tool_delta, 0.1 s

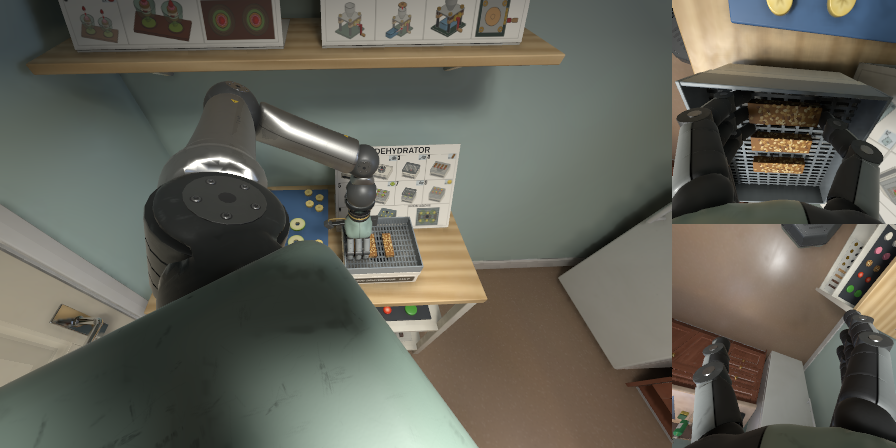R 513 324 -74, 0 100 0, -53 0 85, 126, tips 0 -75 145, 23 74 147, 0 74 147, -23 74 147. L 62 685 451, 1 100 1, -4 -1 100, 79, tips 0 50 145, 23 -44 146, 0 -47 146, -23 -42 147. Base. Head 58 52. Camera 783, 0 79 61, 100 0 0

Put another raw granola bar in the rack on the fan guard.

R500500500500500500500 L499500500500500500485t500495500i500503500m500506500r500500500 B500500500
